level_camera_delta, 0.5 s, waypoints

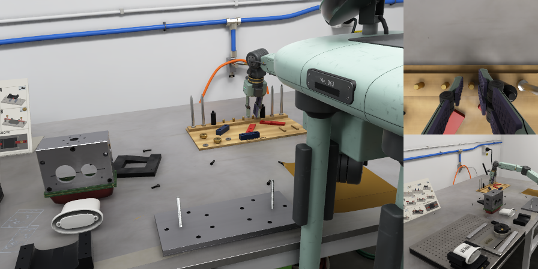R 188 467 1493, -7 97 25, 97 0 24, 24. Base. Camera 516, -2 35 94, 100 6 0

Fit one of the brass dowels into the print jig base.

R501503500501500499476 B499500500
